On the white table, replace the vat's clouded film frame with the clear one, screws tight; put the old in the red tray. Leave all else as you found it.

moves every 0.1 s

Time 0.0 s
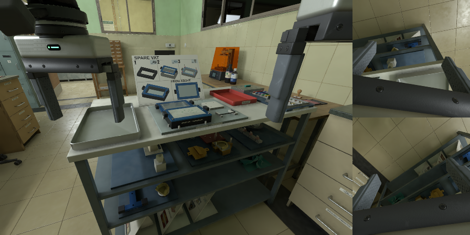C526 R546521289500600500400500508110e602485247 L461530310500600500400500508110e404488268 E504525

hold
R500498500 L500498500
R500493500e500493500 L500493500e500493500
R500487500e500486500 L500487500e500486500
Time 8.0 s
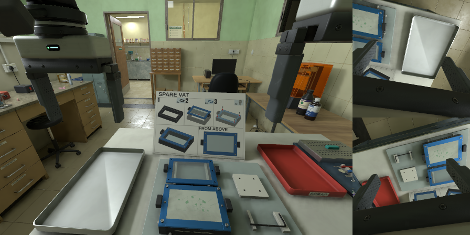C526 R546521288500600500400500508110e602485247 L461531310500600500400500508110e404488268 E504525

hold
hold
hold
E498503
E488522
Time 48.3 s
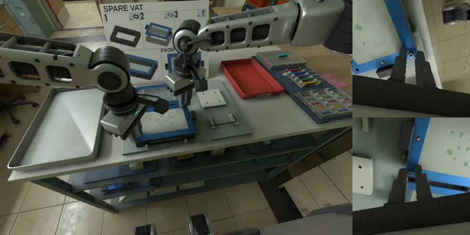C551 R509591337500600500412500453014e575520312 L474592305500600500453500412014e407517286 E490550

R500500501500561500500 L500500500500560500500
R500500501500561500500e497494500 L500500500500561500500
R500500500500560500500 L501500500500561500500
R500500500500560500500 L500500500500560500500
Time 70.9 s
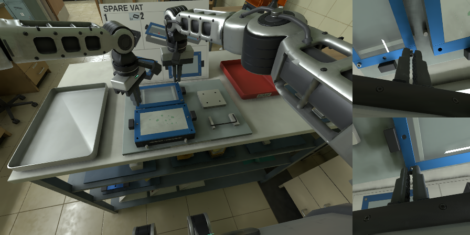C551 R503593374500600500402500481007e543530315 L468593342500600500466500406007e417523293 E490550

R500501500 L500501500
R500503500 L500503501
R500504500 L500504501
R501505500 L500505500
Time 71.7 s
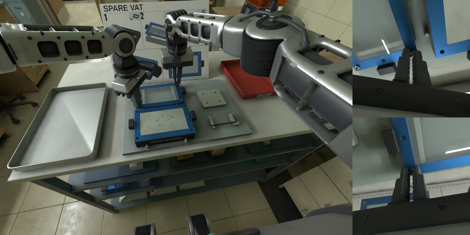C551 R503595374500600500402500481007e543531314 L468594342500600500466500406007e418524293 E490550

hold
hold
hold
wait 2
L500503500
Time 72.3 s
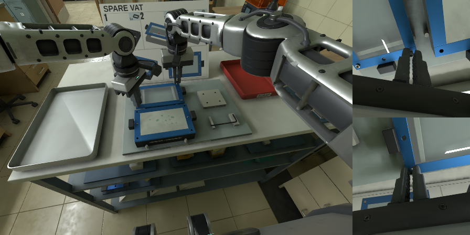C551 R503595374500600500402500481007e543531315 L468594342500600500466500406007e418524293 E490550

L500505500
L500506500
L500505500
hold
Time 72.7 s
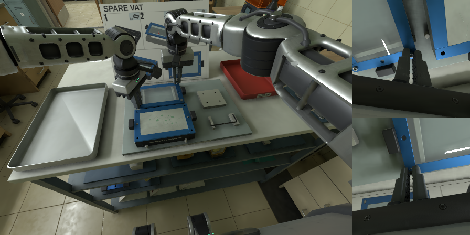C551 R503595374500600500402500481007e543531315 L468596342500600500466500406007e418525293 E490550

hold
hold
R500502500
R500504500
R500505500
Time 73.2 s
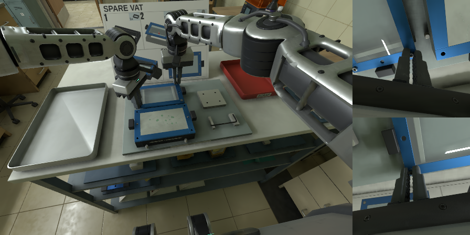C551 R503596374500600500402500481007e543532315 L468596342500600500466500406007e418525293 E490550

R500503500
hold
hold
R500500500500500500511 L500500500500500500511
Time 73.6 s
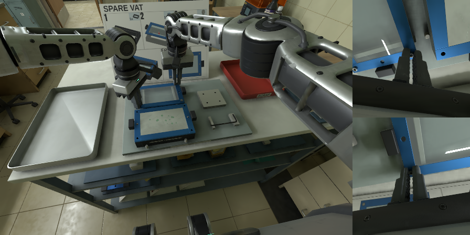C551 R503596374500600500402500481007e543532315 L468596342500600500466500406007e418525293 E490550

hold
hold
hold
R500498500 L500499500
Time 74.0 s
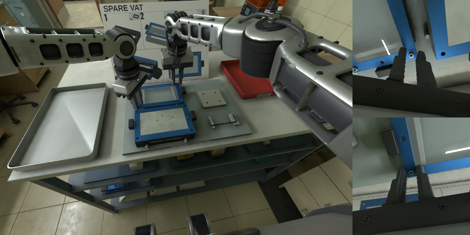C551 R503596374500600500402500481018e543532314 L468596342500600500466500406018e418525293 E490550

R500492500 L500494500
R501484498500501500512 L500489501500502500512
R503479492 L498486503500509500500
R505479483 L496487507500518500500
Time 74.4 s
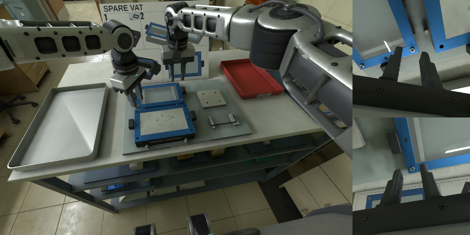C551 R504589372500600500402500482030e547528315 L467592343500600500458500409030e417523293 E490550

R508486471 L494492511500529500500
R511492462 L492497514500537501500
R513495456499501500500 L491500516500542501500e507503503
R514495452 L491500517500546500500e508504504
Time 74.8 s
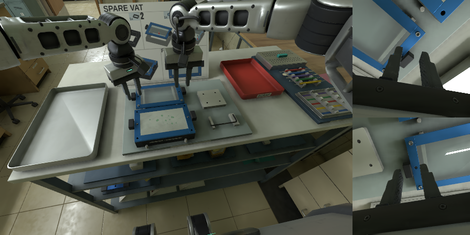C551 R508586355500600501401500483030e565521314 L464590350500600500416500446030e419524293 E490550

R514495449 L491500516500541500500e508502503
R514495448499501500500 L493500512500531500500e506502502
R513498451 L496500507500518500500
R511501456 L498500503501507500500
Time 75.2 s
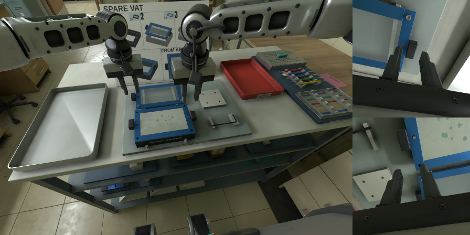C551 R514584334500600501401500484030e580517310 L461591354500600500402500482030e422526295 E490550

R508505466
R505505477 L500500500
R502504488
R501502496
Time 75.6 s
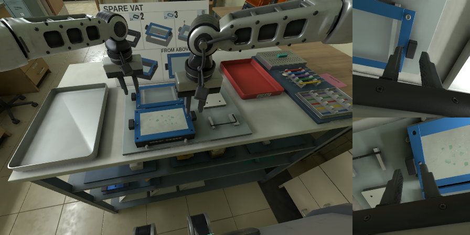C551 R516586325500600500401500484030e584517308 L462591354500600500402500482030e422526294 E490550

hold
hold
R500505500
R500510500e498501501
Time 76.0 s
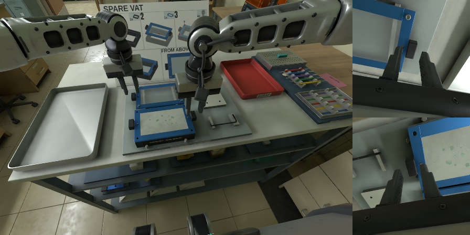C551 R516587325500600500401500484030e585517308 L462591354500600500402500482030e422526294 E490550

R500512500
R500511500
hold
R500502500
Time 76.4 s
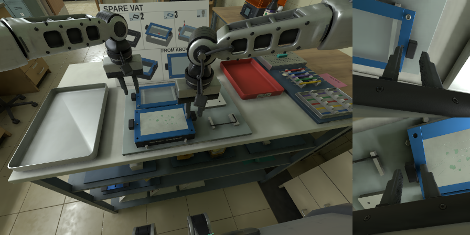C551 R516591325500600500401500484030e584519309 L462591354500600500402500482030e422526294 E490550

R500500500
R500500500500500500470
hold
hold
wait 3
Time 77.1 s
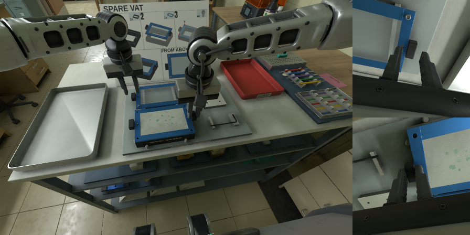C551 R516591325500600500401500484015e584519309 L462591354500600500402500482030e422526294 E490550

R500497500
R501494500
R505489501
R511485502500501500500
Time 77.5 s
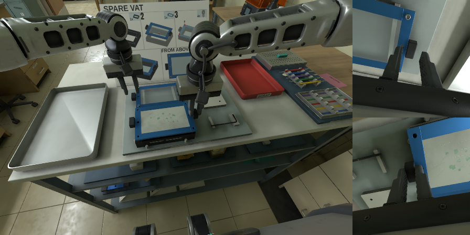C551 R517588326500600500401500484015e585517308 L462591354500600500402500482030e422526294 E490550

R522484505500505500500
R532486508500511500500
R542490512500520500500
R547494515500527500500
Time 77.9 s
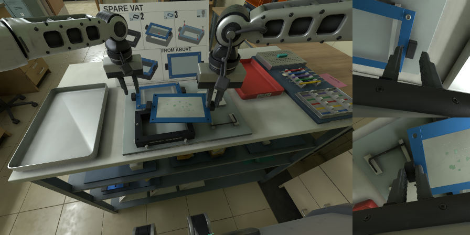C551 R532583329500600500400500506015e596516302 L462591354500600500402500482030e422526294 E490550

R549497517500531500500e531501477
R549499517500532500500e527502478
R549499517500533500500e525504478
R550499517500534500500e522505479
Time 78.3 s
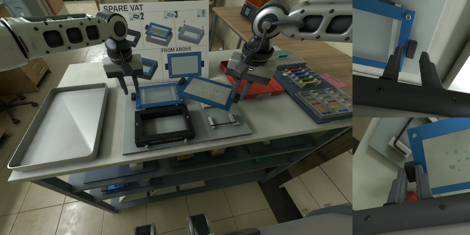C551 R554582336500600500415500552015e608517292 L462590354500600500402500482030e421526294 E490550

R550499518500534500500e519504480
R550498518500534500500
R549499517500533499500
R547500518500531499500
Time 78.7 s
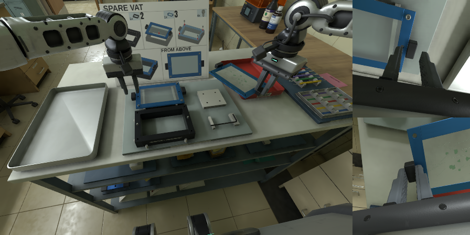C551 R573581343500600499446500584015e615519285 L462590354500600500402500482030e421526294 E490550

R541502524501528500500
R534505531501524500500
R522510538500518499500
R512514541500512499500
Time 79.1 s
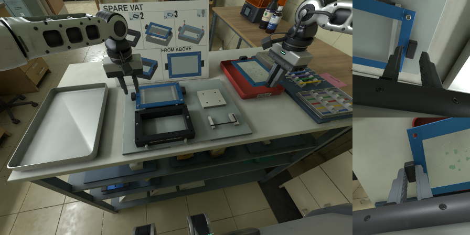C551 R588584357500600499482501598015e612521288 L462590354500600501402500482030e421526294 E490550

R504516537501507500500
R500516528502503500500
R498512519
R497508511
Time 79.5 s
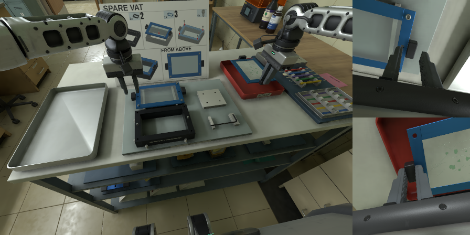C551 R589590368500600500487500599015e603524298 L462590354500600500402500482030e422526294 E490550

R497504505
hold
hold
hold
R500507500
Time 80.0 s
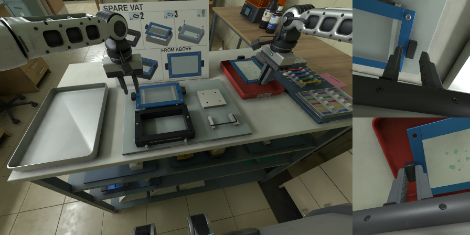C551 R589591369500600500487500599015e602524299 L462590354500600500402500482030e422526294 E490550

R500514500
R500520500
R500520500
R500515501
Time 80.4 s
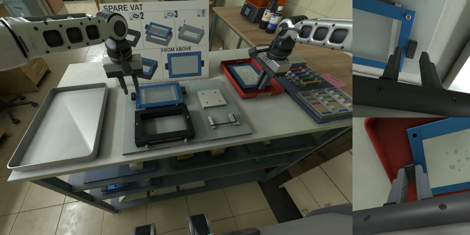C551 R589599369500600500487500599015e601528299 L462590354500600500402500482030e422526294 E490550

R500508501
R500503500
hold
hold
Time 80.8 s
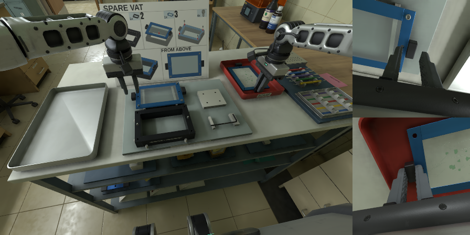C551 R589601369500600500486500599015e601529300 L462590354500600500402500482030e422526294 E490550

hold
R500500500500500500510
R500500500500500500508
hold
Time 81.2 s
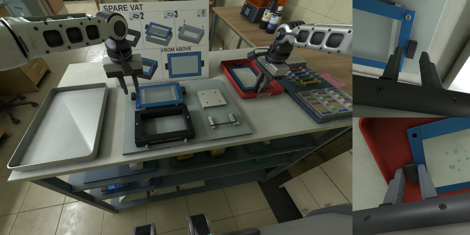C551 R589601369500600500487500599023e601529300 L462590354500600500402500482030e422526294 E490550

hold
R500499500
R500494500e499495502
R499488500e500491500
R498479500500499500500 L500500500
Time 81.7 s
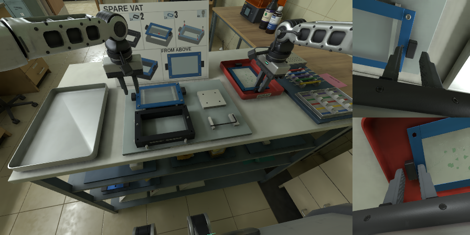C551 R589599369500600500486500599023e601527300 L462591354500600500402500482030e422526294 E490550

R495472499500496500507
R484469497500488500500
R472472495500479500500
R460479495500473500500
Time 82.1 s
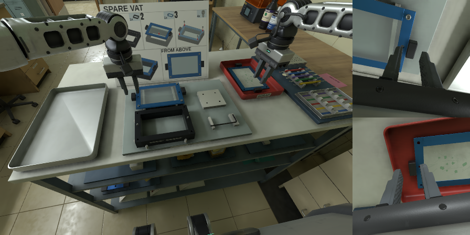C551 R582587368500600500469500595030e602522299 L462591354500600500402500482030e422526294 E490550

R451486494499469500500
R444494494499467500500
R440500495500466500500
R439503495500466500500e472497516
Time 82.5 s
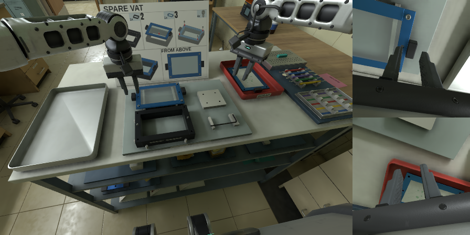C551 R559583366500600500429500570030e595520304 L462591354500600500402500482030e422526294 E490550

R439502496500466500500e468496516
R439502496500467500500
R438503495500467501500
R439503495500466501500
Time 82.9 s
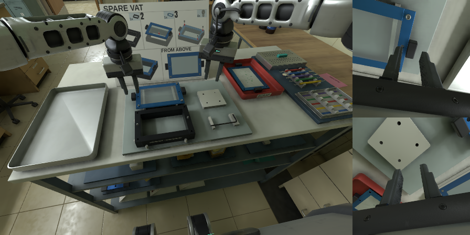C551 R532584364500600500404500526030e580519311 L462590354500600500402500482030e422526294 E490550

R442504495500467500500
R451507496500473500500
R465512497500481500500
R481513499500490501500
